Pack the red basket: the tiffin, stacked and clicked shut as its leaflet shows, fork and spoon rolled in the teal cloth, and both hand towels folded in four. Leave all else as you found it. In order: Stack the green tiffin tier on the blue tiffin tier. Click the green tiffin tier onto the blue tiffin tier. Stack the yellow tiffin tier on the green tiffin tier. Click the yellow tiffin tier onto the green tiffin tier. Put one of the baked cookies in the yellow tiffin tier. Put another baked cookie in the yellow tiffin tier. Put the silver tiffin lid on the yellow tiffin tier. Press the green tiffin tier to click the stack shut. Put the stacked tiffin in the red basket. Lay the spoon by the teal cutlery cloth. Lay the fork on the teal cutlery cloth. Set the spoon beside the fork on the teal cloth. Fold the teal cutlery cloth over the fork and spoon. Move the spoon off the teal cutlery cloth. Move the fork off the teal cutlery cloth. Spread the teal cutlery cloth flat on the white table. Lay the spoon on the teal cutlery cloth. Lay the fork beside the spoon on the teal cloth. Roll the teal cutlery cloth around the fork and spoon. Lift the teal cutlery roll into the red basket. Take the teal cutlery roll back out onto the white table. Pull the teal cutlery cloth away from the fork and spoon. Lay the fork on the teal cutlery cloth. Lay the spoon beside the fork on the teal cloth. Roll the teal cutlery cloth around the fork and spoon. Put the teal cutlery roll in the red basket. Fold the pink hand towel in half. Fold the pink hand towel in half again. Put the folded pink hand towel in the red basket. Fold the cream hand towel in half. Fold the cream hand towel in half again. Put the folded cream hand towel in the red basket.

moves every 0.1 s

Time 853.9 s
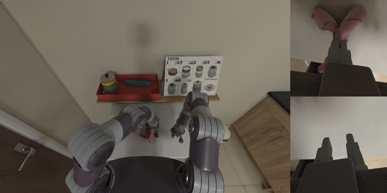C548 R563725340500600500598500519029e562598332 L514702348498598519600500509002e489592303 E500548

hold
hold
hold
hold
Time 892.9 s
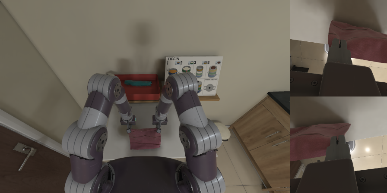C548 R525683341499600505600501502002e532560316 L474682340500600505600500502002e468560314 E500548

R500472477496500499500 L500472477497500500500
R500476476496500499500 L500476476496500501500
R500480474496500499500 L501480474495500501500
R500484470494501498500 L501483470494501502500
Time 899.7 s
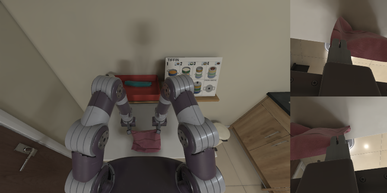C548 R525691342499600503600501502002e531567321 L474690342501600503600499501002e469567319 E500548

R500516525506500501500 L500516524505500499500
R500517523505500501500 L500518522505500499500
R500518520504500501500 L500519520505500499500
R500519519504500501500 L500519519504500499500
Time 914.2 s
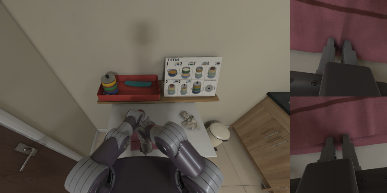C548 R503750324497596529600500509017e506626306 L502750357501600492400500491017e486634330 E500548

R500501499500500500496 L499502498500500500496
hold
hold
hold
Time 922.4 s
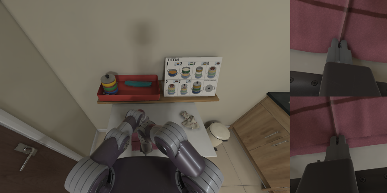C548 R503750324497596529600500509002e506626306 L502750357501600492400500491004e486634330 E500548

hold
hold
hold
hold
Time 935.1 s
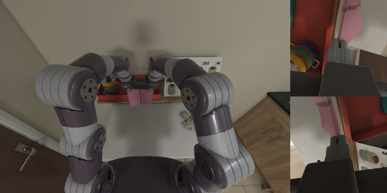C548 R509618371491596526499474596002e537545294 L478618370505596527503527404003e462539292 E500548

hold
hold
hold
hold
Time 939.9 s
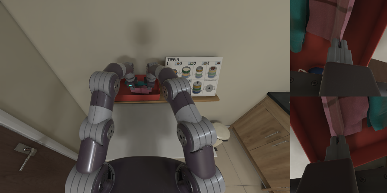C548 R508646401493597525500475597002e531572323 L478645401503597525501524403003e465565323 E500548

R500514485494500499500 L500514485494500501500
R500514487495500499500 L500515487495500501500
R500514490496500499500 L500513490496500500500
R500511493497500499500 L500510493497500500500
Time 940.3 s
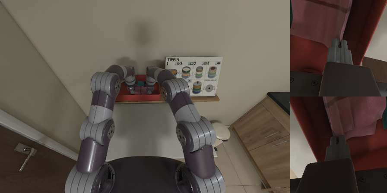C548 R507651397494598519500481598002e530573323 L478650397502598518501518402003e466566324 E500548

R501505496 L500505496
hold
L500499498
R500499498
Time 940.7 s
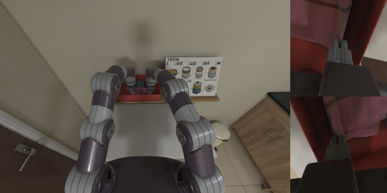C548 R508653396495598517499483598002e530574324 L478652396502599517501517401003e466567324 E500548

hold
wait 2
R500492499501500500500 L501493499501500500500
R501484499502500500500 L501484499502500500500
R501474499504500501500 L501474499504499499500
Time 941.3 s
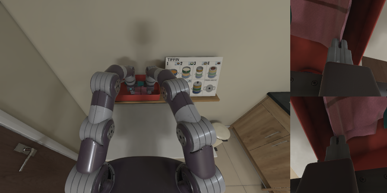C548 R508650396495598519500481598002e530572322 L478649396502598518501518402003e466565322 E500548

R500468499505499501500 L501468499506499499500
R500465498505499501500 L500466498506500499500
R500465498505500502500 L501466498506500499500
R500466499505500502500 L501466499506499499500
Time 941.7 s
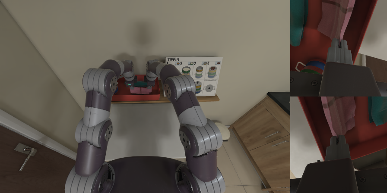C548 R508637396493596526500474597002e532564318 L478636396504596527502527404003e465557317 E500548

R500466499505500501500 L501466498505499499500
R500463496504500501500 L500463496504500499500
R500462493504500501500 L500462493503500500500
R500464490503500501500e504480486 L500465491503500500500e499492492
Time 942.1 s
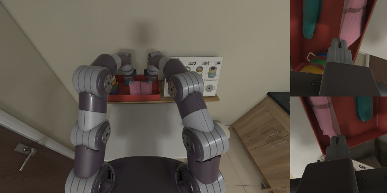C548 R508622395491594532500468595002e534557311 L478621395505594533503533406003e464550309 E500548

R501470488503500501500e503480486 L501470489503500500500e498487484
R501482485 L500481485502500499500
R500490481 L500490481
R500498473498500500500 L500498473499500500500
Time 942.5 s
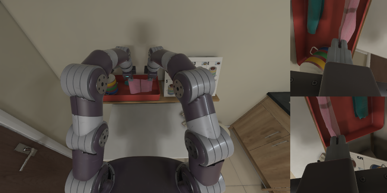C548 R508614390490593535501465594002e535549305 L478613389505593536503536407003e463545302 E500548

R500499468497499500500 L501499468497500500500
R500502472496499499500 L501501472496500500500
R500504482496500499500 L500504482496500501500
R500511491495500499500 L500510491496500501500
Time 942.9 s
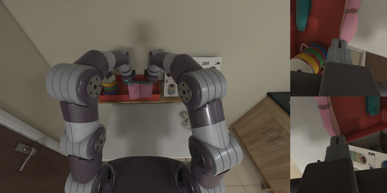C548 R508614380490594531500469595002e536545299 L478613380505594532503532405003e463541297 E500548

R500517496495500499500 L500517496495500500500
R500523498496500499500 L500524497496500500500
R500526497497500499500 L500527497497500501500
R501524496498500499500 L500524496497500501500
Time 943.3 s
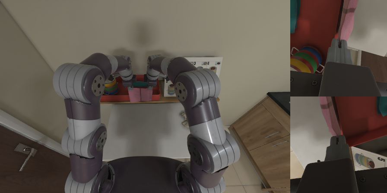C548 R508622378492596525499475597002e535548301 L478621378504596526502526404003e463543299 E500548

R501519496498500499500 L500518496
R500510497 L500510497499500500500
hold
hold
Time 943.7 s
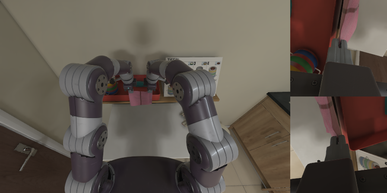C548 R508629378493597523499477597002e534550303 L478628377504597524502523403003e464545302 E500548

hold
hold
hold
L500498498
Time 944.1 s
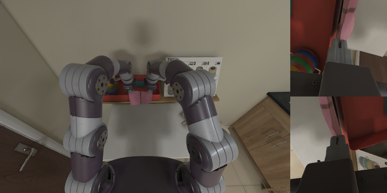C548 R508629378493597523499477597002e534550303 L478628377504597524502524403003e464544302 E500548

hold
hold
hold
hold
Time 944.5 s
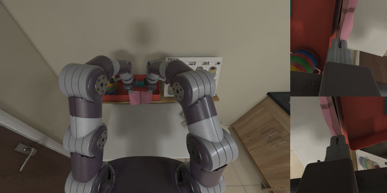C548 R508629378493597523499477597002e534550303 L478628377504597524502524403003e464544302 E500548

hold
hold
hold
hold
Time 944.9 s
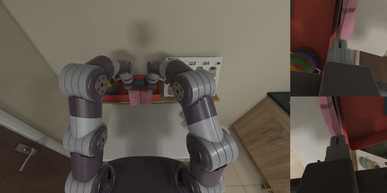C548 R508629378493597523499477597002e534550303 L478628377504597524502524403003e464544302 E500548

hold
hold
hold
hold
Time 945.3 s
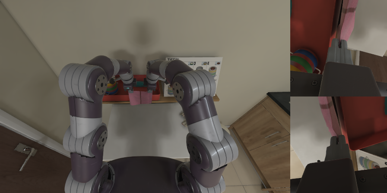C548 R508629378493597523499477597002e534550303 L478628377504597524502524403003e464544302 E500548

hold
hold
hold
hold
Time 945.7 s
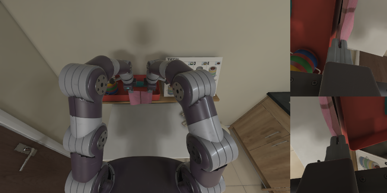C548 R508629378493597523499477597002e534550303 L478628377504597524502524403003e464544302 E500548

R501503502 L501503502
R501508506 L500508506
R501512512 L500513512
R500513517501500500500 L500514517
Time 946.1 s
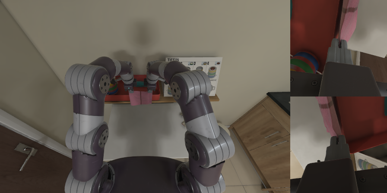C548 R508633382493597522499478597002e534552307 L478632381504597523502523403003e464547306 E500548

R500513519 L500513519501499500500
R500510520502500501500 L500510519502499500500
R500507520503500501500 L500508519503500500500
R500506519503500500500 L500507519503500500500
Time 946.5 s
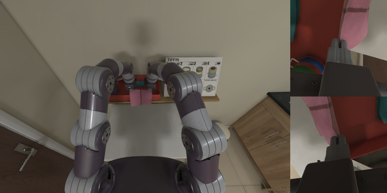C548 R508637390492597525499475597002e533558313 L478636390504597525502525403003e465553312 E500548

R500508517 L499508518
R500510516 L499510516
R500514514500500500500 L500514513500500500500
R501516511499500500500 L501516511499500500500
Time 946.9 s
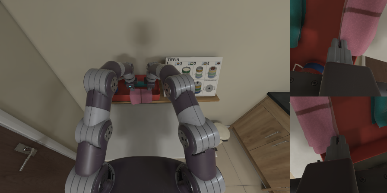C548 R508643397493597525499475597002e532565319 L478642396504597525502525403003e465559318 E500548

R501516508499500499500 L500516509499500500500
R500516507 L500516507499500500500
R499517506500500500500 L500517505
R500517505 L500517505
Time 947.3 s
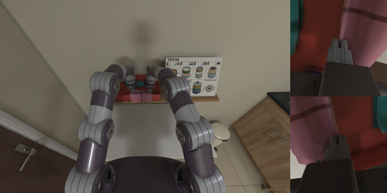C548 R508650401493597523499477597002e531571324 L478649400504597524502524403003e466565323 E500548

R500515506 L500515506
R500512507501500500500 L500512508501500500500
R501509510502500500500 L500509510502500500500
R501507513503500500500 L500507512504500500500
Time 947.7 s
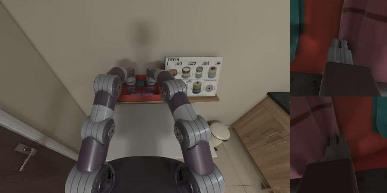C548 R508655405493597525499475597002e530577327 L478654404504597525502525403003e466571326 E500548

R500506514504500501500 L500506514504500500500
R500505515504500501500 L500504515504500500500
R501503514504500501500 L500503514504500500500
R501502513504500501500 L500502513504500499500
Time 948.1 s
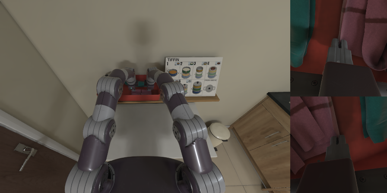C548 R508657411492595530500470595002e530583330 L478657411504595530502530405003e466576329 E500548

R500501512504500500500 L500502512504499499500
R500501511503500500500 L500501512504499500500
R500501511503500501500 L500501511503500500500
R500501511504500501500 L500501511503500500500
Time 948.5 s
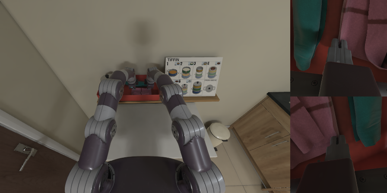C548 R507658417491594533500466594002e530587332 L478657416504594534503534406003e466580331 E500548

R500500511504500500500 L500500510504500499500
R500500509504500500500 L500500509504500499500
R500500507 L500499507503500500500
R500499505502500501500 L500499505
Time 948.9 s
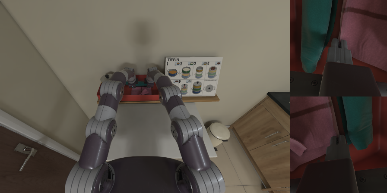C548 R507659421491592537500463593002e530591333 L477658420505592538503538408003e466583333 E500548

L501499502501500500500
R501499499501500500500
hold
hold
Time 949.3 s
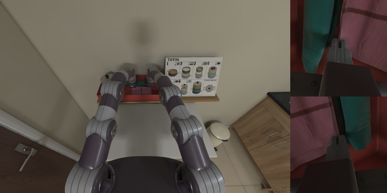C548 R507659421490592538500462592002e530592334 L478658421505592539503539408003e466584333 E500548

hold
hold
hold
R501499498
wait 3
R501500498500500500510 L500499498500500500510
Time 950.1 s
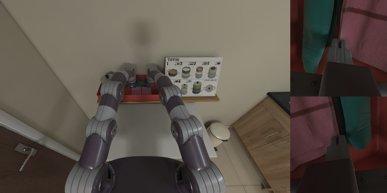C548 R507659421490592538500462592002e530592334 L478658421505592539503539408003e466584333 E500548

R500499497500500500513 L499499498500500500512
R500498497 L499498497
R500497497 L500497497
R501496496 L500496497
